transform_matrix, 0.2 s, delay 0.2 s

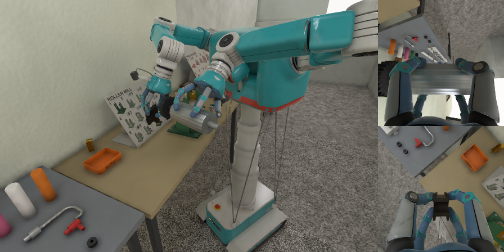R 543 20 319, 41 -9 -91, -78 -55 -29, 32, tips 0 -23 122, 23 0 122, 0 23 122, -23 0 122. L 520 241 381, 76 13 -64, -57 62 -54, 73, tips 0 44 123, 45 0 123, 0 -42 123, -43 0 123. Base. Camera 774 642 619, -45 -74 -49, -83 55 -6
right matrix: 0.475 -0.780 0.407 0.543 -0.828 -0.553 -0.094 0.020 0.298 -0.292 -0.909 0.319; gripper: 0.032; thumb: 0.000 -0.023 0.122; index: 0.023 0.000 0.122; middle: 0.000 0.023 0.122; ring: -0.023 0.000 0.122
left matrix: -0.325 -0.566 0.757 0.520 -0.771 0.622 0.134 0.241 -0.547 -0.541 -0.639 0.381; gripper: 0.073; thumb: 0.000 0.044 0.123; index: 0.045 0.000 0.123; middle: 0.000 -0.042 0.123; ring: -0.043 0.000 0.123
base: 0.000 0.000 0.000

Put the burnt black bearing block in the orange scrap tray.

right matrix: 0.475 -0.780 0.407 0.547 -0.828 -0.553 -0.094 0.009 0.298 -0.293 -0.908 0.313; gripper: 0.017; thumb: 0.000 -0.005 0.113; index: -0.004 0.000 0.107; middle: 0.000 -0.004 0.106; ring: 0.003 0.000 0.107
left matrix: -0.326 -0.567 0.757 0.519 -0.772 0.622 0.134 0.241 -0.546 -0.540 -0.640 0.384; gripper: 0.058; thumb: 0.001 0.023 0.119; index: 0.009 0.001 0.111; middle: 0.010 -0.010 0.113; ring: -0.018 0.001 0.117
base: 0.002 0.000 -0.003
